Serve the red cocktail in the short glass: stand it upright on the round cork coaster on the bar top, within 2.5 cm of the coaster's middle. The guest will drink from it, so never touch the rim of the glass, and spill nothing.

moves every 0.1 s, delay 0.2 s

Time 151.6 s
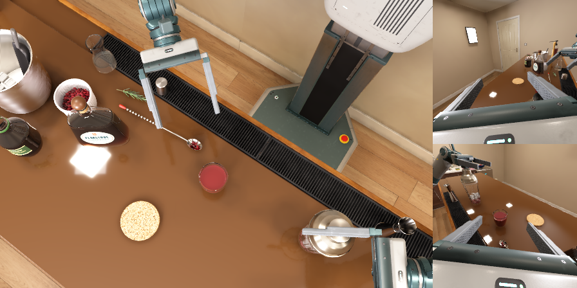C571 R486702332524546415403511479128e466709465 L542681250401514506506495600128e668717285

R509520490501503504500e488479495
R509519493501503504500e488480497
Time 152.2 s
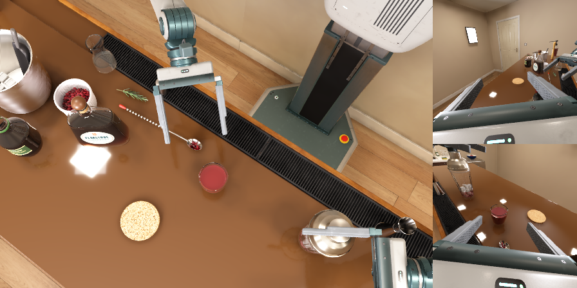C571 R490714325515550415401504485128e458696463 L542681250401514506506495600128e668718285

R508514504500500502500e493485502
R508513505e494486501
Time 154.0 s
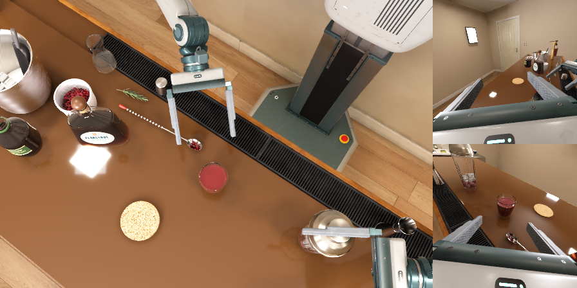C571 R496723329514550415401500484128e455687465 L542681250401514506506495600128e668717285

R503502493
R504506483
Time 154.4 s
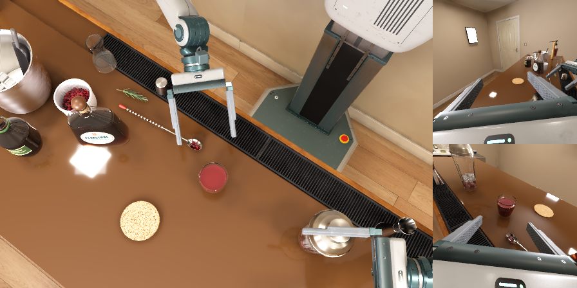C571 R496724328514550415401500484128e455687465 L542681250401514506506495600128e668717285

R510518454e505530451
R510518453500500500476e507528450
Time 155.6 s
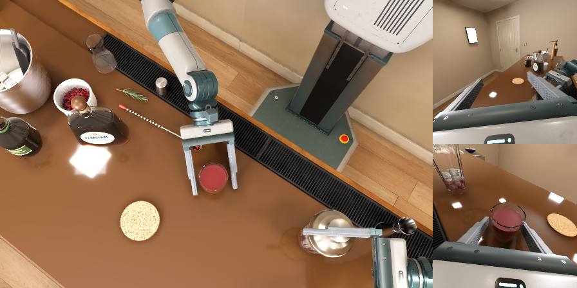C571 R501736298514550415401500484075e460706434 L542681250401514506506495600128e668717285

R501499501500500500490
R501498501500500500490
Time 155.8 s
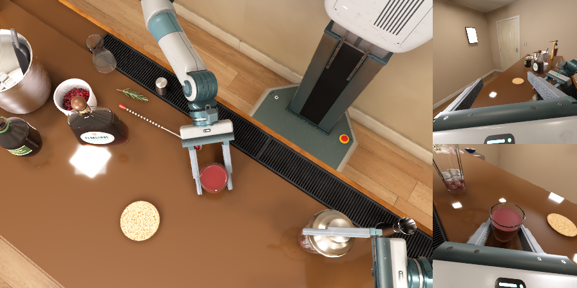C571 R501736298514550415401500484067e460706434 L542681250401514506506495600128e668717285

R501494502500500500490
R501490502
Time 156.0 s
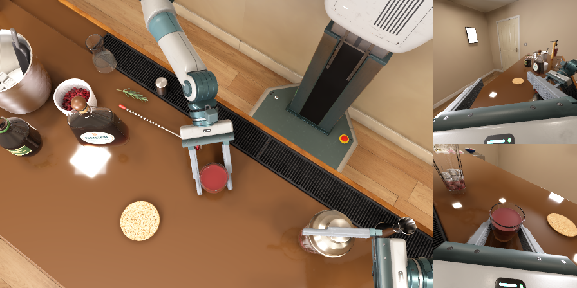C571 R501736298514550415401500484067e460706434 L542681250401514506506495600128e668717285

R500483504
R499479506
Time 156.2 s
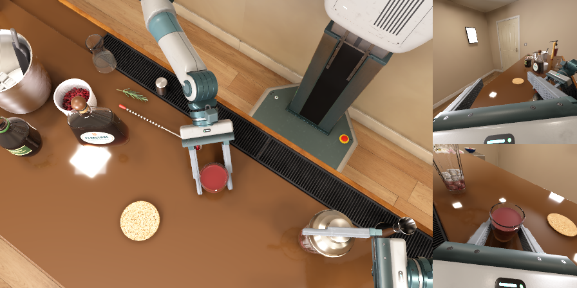C571 R501735298514550415401500484067e460705434 L542681250401514506506495600128e668717285

R499479508
R500483508
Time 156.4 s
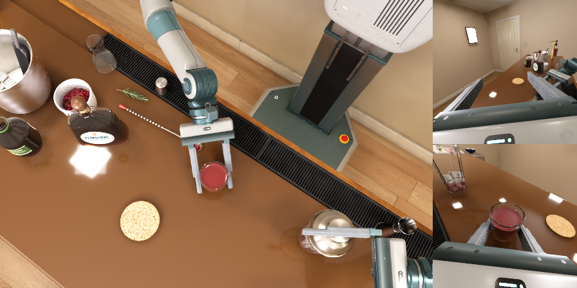C571 R501732299514550415401500484067e459704435 L542681250401514506506495600128e668717285

hold
R501495503
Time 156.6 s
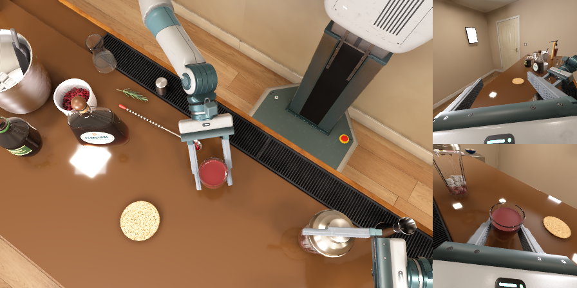C571 R501729300514550415401500484067e458703435 L542681250401514506506495600128e668717285

hold
hold
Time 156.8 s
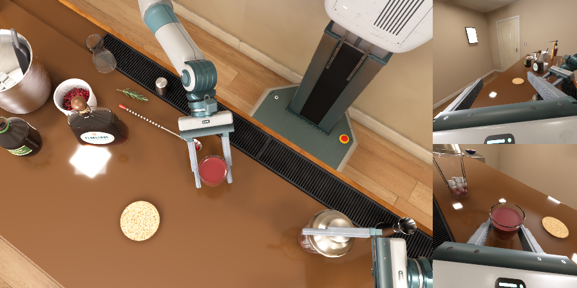C571 R501728301514550415401500484067e458702436 L542681250401514506506495600128e668717285

R501498501
hold
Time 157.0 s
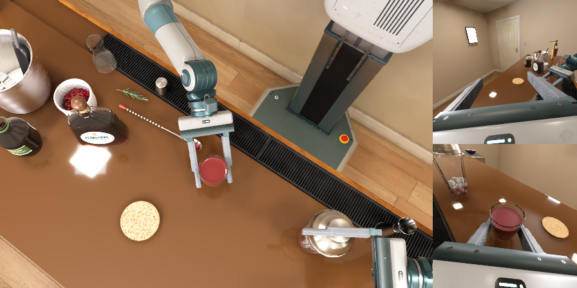C571 R501728301514550415401500484067e458702436 L542681250401514506506495600128e668717285

R498497500
R493495497499502500500
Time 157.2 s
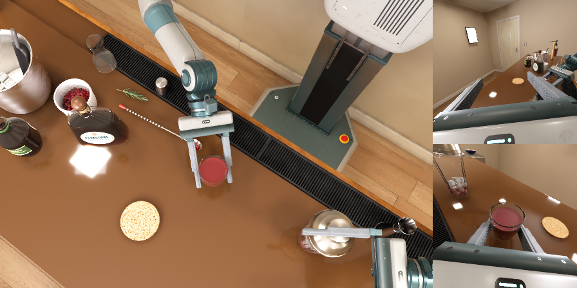C571 R501728301514550415401500484067e458702436 L542681250401514506506495600128e668717285

R485493492499504500500
R476491485500507500500e498496488
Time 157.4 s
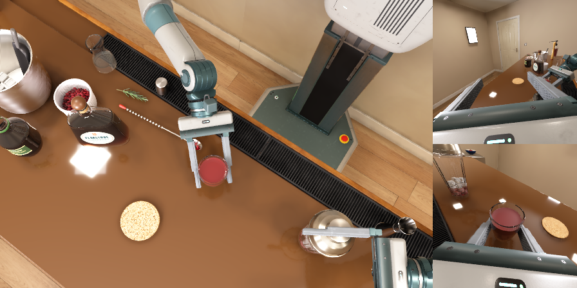C571 R500727300513550415401500484067e458701436 L542681250401514506506495600128e668717285

R466489478500510500500e499496481
R458488471500513500500e501498476
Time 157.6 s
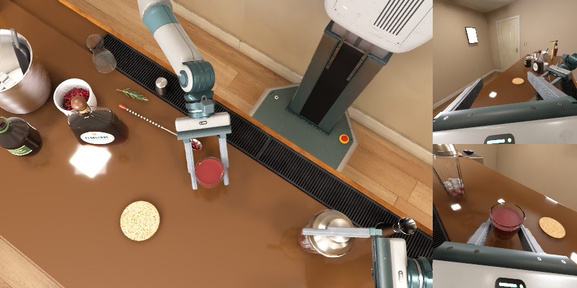C571 R498727299512550414401500487067e458702435 L542681250401514506506495600128e668717285

R453489468500515500500e504503473
R451491468500517501500e506505470
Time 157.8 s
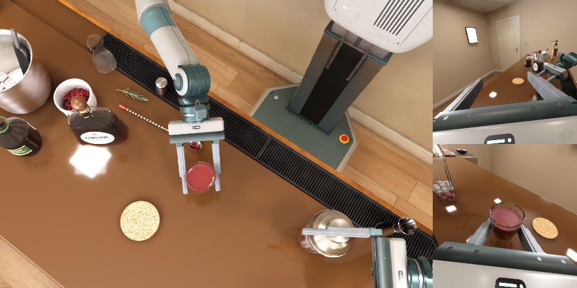C571 R489725293505550414400500495067e457701431 L542681250401514506506495600128e668718285

R449493469500518501500e507506469
R448495471499518501500e508506469
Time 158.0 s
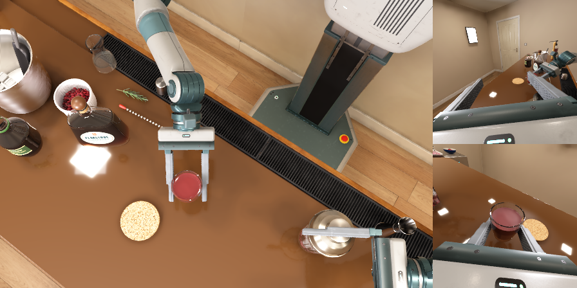C571 R480723287496551414400501505067e458701426 L542681250401514506506495600128e668717285

R448500474499517500500e509506472
R450506478499516500500
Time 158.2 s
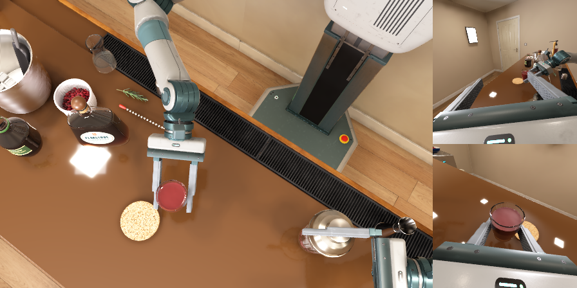C571 R471723281487550415401500515067e459702421 L542681250401514506506495600128e668718285

R456513484499514500500
R466520492500511501500
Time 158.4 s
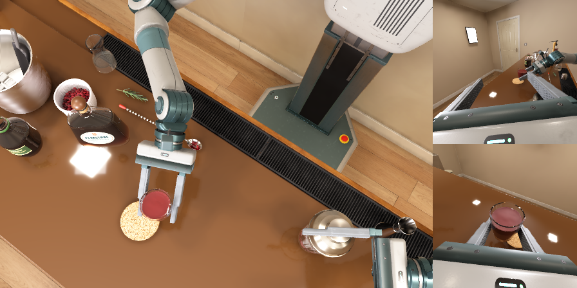C571 R464723278481550416403500523067e460702418 L542681250401514506506495600128e668718285

R478522497500508501500
R489518500
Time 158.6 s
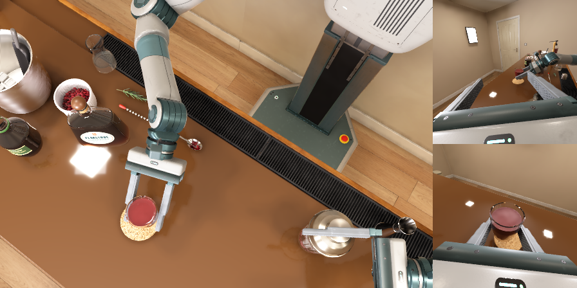C571 R455727274473550418405501532067e462705414 L542681249401514506506495600128e668717285

R497512501
hold
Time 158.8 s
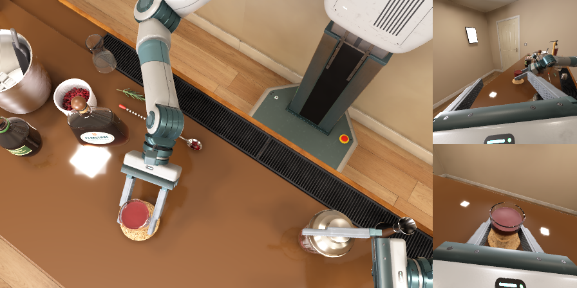C571 R452731274470550419406500535067e464707413 L542681250401514506506495600128e668717285

hold
hold
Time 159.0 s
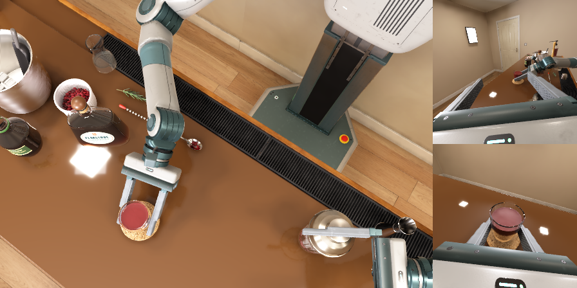C571 R452733274469550419407500535067e465708413 L542681250401514506506495600128e668717285

hold
hold
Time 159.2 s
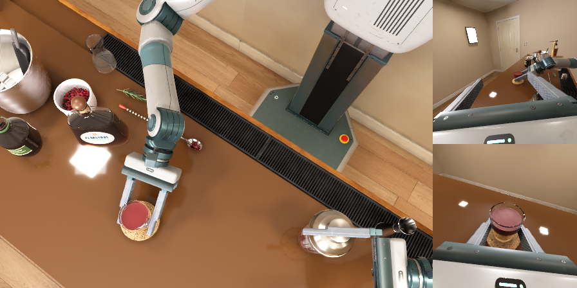C571 R452733274469550419407500535067e465708413 L542681250401514506506495600128e668717285

hold
hold
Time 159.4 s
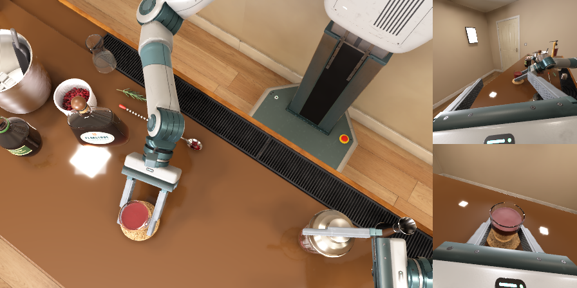C571 R452733274469550419407500535067e465708413 L542681250401514506506495600128e668717285

hold
R500499502
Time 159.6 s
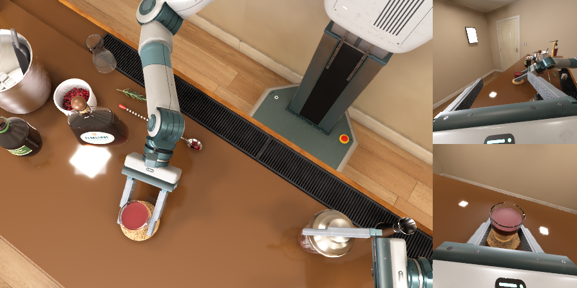C571 R452733274469550419406500535067e465708413 L542681250401514506506495600128e668717285

R500501502
R500502501
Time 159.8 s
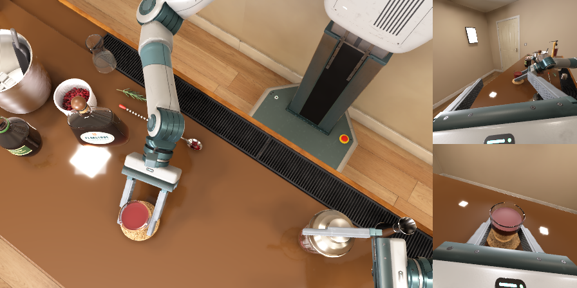C571 R452733274469550419406500535067e465708413 L542681250401514506506495600128e668717285

R501502501
R501502501
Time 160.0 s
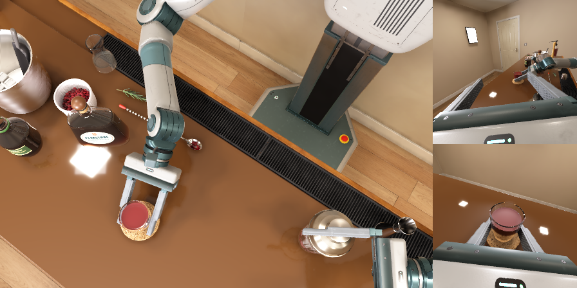C571 R452734274469550419407500535067e465709414 L542681250401514506506495600128e668717285

R501502501
R501502501
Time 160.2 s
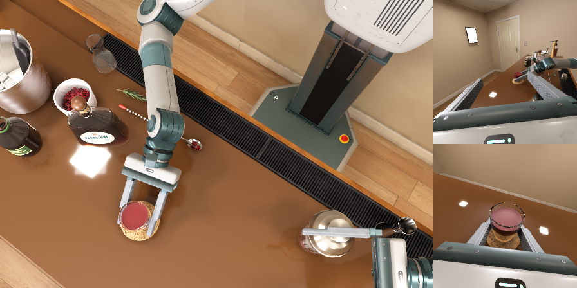C571 R452734274469550419407500535067e465709414 L542681250401514506506495600128e668717285

R501498501
hold
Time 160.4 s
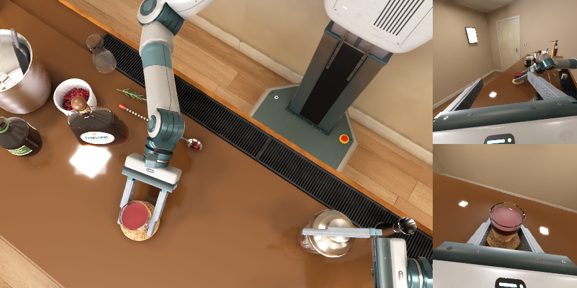C571 R452734274469550419406500535067e465709414 L542681250401514506506495600128e668717285

hold
hold
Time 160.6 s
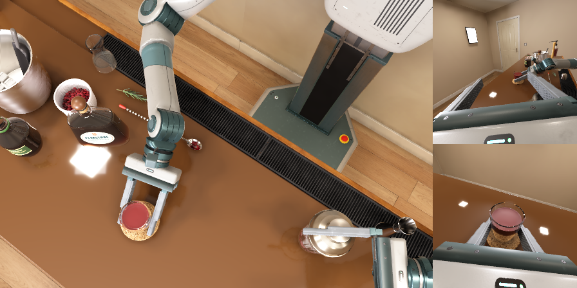C571 R452734274469550419407500536067e465709414 L542681250401514506506495600128e668717285

hold
hold
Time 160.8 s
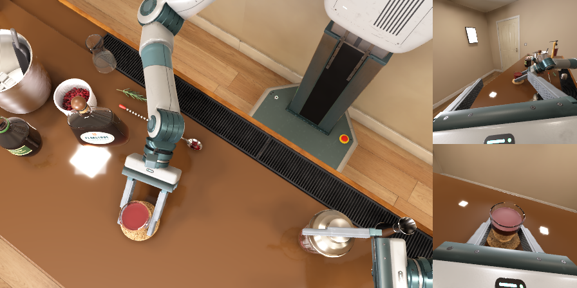C571 R452734274469550419407500535067e465709413 L542681250401514506506495600128e668718285

hold
hold
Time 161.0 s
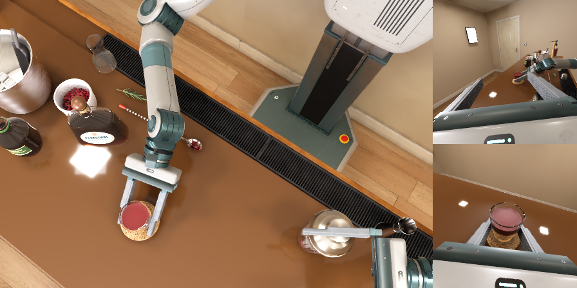C571 R452734274469550419407500535067e465709413 L542681250401514506506495600128e668718285

R501499501500500500530
hold
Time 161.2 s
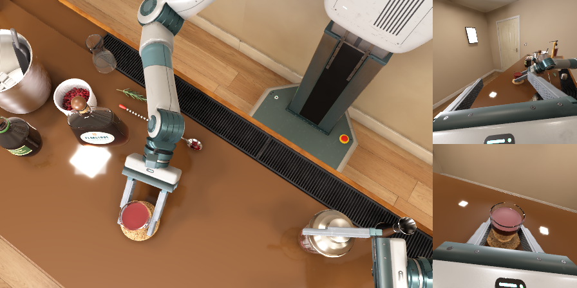C571 R452734274469550419407500535067e465709413 L542681250401514506506495600128e668717285

hold
hold
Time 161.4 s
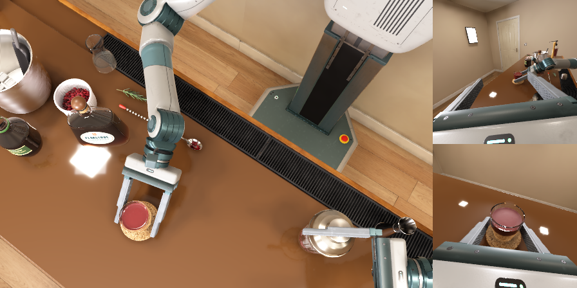C571 R452734274469550419406500535097e465709413 L542681250401514506506495600128e668717285

R500498502500500500514
R502495508
